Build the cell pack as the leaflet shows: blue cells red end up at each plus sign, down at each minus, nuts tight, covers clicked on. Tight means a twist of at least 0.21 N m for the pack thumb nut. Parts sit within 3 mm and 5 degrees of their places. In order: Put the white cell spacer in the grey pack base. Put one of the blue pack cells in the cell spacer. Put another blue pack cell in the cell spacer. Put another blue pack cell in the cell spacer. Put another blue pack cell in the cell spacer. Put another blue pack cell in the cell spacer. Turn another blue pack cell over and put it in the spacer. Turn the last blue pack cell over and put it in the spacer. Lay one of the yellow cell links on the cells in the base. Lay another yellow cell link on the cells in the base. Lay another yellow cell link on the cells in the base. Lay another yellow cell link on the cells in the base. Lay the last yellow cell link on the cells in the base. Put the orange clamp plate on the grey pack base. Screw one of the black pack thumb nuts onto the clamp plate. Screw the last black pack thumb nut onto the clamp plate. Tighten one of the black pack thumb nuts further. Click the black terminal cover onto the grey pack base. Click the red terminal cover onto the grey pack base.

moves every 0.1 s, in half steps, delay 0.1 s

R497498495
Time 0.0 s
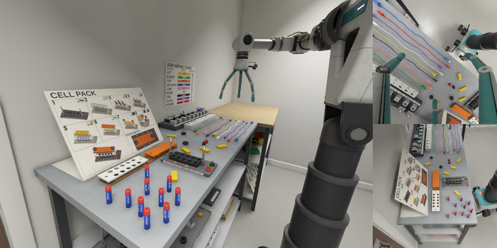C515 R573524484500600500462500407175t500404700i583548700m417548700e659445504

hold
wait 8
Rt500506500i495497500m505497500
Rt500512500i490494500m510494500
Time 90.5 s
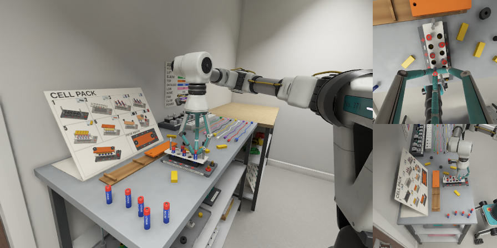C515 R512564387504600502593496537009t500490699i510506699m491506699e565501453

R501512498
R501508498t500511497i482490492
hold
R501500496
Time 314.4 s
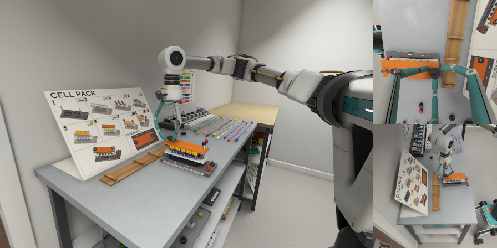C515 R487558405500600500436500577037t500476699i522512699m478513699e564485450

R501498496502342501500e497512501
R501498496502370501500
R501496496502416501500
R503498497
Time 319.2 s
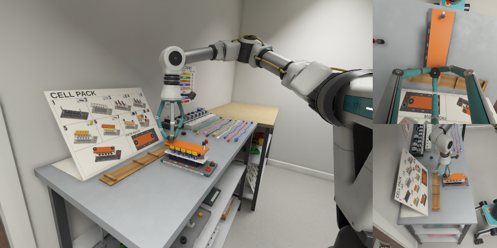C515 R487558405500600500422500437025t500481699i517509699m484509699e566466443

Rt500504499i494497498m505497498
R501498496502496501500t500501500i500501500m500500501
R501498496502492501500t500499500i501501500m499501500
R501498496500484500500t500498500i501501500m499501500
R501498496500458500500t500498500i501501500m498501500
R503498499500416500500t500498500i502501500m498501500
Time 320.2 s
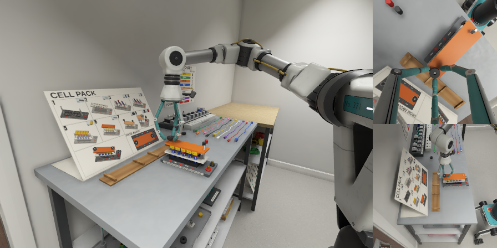C515 R488558405500600500491500400035t500476699i521512699m479512700e566472445

R501496496502342501500t500499500
R501498496502342501500
R501498498502342501500e499526510
R501498498500344500500
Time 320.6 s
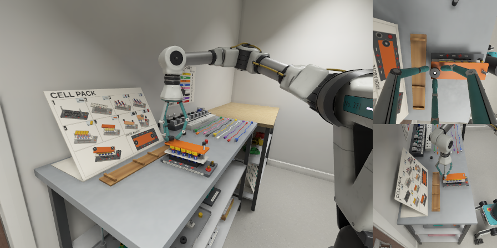C515 R487558404500600500563500422036t500475699i521512699m479512700e566474447

R501496496502344501500
R503498497503344499500e498524508
R501498496502342501500
R501498498503342499500e498518506
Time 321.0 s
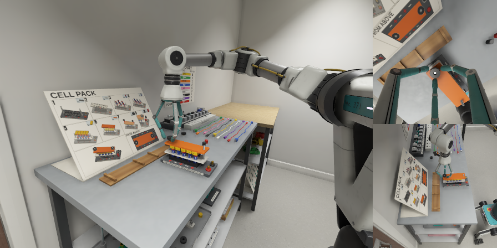C515 R488558404500600500600500497036t500475699i521512699m479512700e565478448

R501498498500342500500
R501496498500344500500
R503498497500344500500e502520507
R501498498502344501500
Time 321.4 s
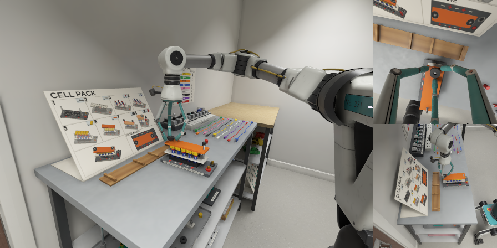C515 R487557404500600500566500575036t500475699i521512699m479512700e565481449

R501498496502342501500
R501496496502342501500e498514506
R503498497501342498500
R503498499501342498500
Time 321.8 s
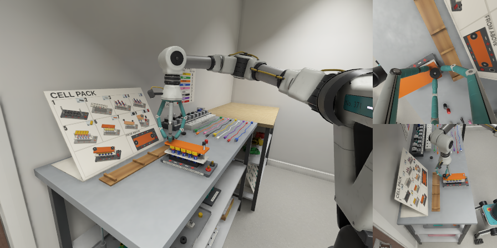C515 R487557404499600500486500599036t500475699i521512699m479512700e565484449

R501498498501344498500
R501498498500344500500e497518503
R501498498502344501500
R501498496502342501500
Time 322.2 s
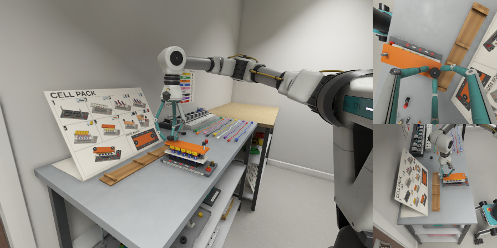C515 R488558405500600500415500553036t500475699i521512699m479512700e564486450

R501498496502368501500e497510501
R501498496500414500500
hold
R501496496
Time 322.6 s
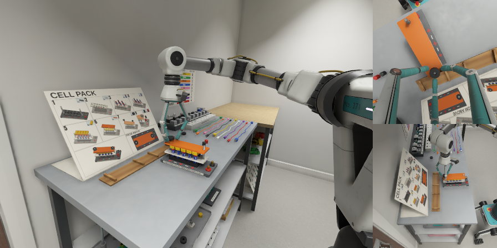C515 R487558404500600500401500489036t500475699i521512699m479512700e564488450

hold
hold
R501498498502502501500t500502500i498499500m502499500
R501498498502504501500t500504500i496498500m504497500
R501498498500508500500i496498500m504497500
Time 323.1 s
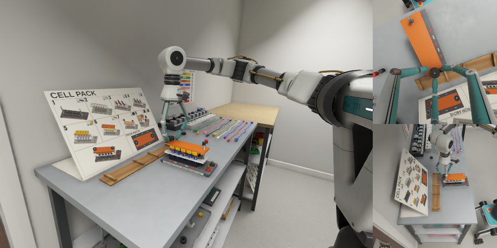C515 R487558404500600500401500486035t500476699i521512699m479512700e564488450

R501496498500512500500t500504500i496498500m504498500
R501496498500518500500t500504500i496498500m505498500
R503498499500530500500t500499500i499500500m501500500
R501498498500562500500t500504499i493496498m506496498
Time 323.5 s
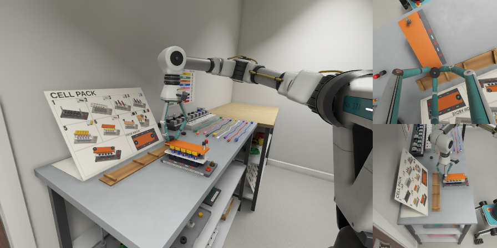C515 R487557405500600500400500493027t500480700i517510700m484510700e564487450

R501498496500598500500t500510497i487492495m512492495
R501498496500626500500t500514496i482490493m516488493e503490499
R501498496500638500500
R501496496500642500500t500513496
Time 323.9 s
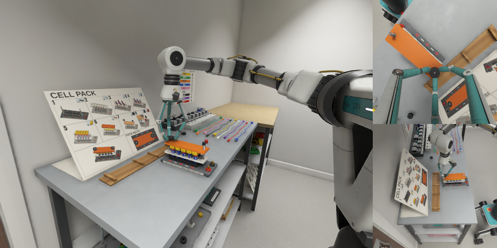C515 R487558405500600500410500544024t500481699i516509699m485509699e564486450

R501496496499644502500e504488499
R501496496499646502500
R501496496499646502500
R501498496499644502500
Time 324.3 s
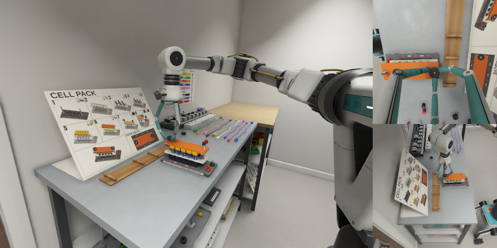C515 R488558405500600500459500591024t500481699i515509699m485509699e564484449

R501498498500644500500
R501496498500644500500e506484495
R501496498500646500500
R501496498499646502500
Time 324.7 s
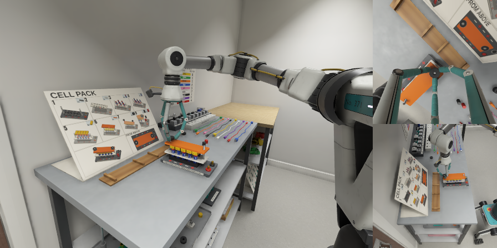C515 R488558405500600500537500593024t500481699i515510699m485509699e564483449

R499496497499644502500i485489494e507482498
R501496498499644502500
R499496497500644500500
R499498497500646500500
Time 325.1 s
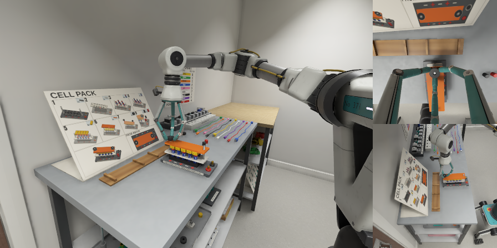C515 R488558405500600500596500529024t500481699i516509699m485509699e565479448

R499498497500646500500e502482494
R501498498500644500500
R501496498500644500500m515488494
R500496500500644500500
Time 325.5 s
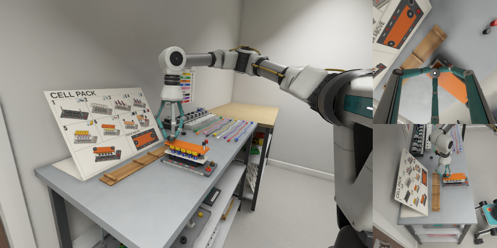C515 R488558404500600500587500451024t500481699i516509699m485509699e565476447

R500498500500646500500e504482495
R501498498500646500500
R501498498500644500500
R503498499500644500500
